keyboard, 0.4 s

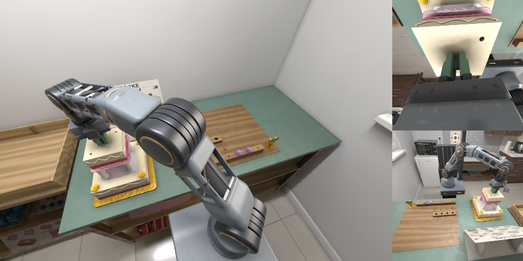R -338 428 335, 0 100 -1, 90 0 44, 12. Base. Camera 682, 0 75 66, 100 0 0

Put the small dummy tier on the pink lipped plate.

> z14
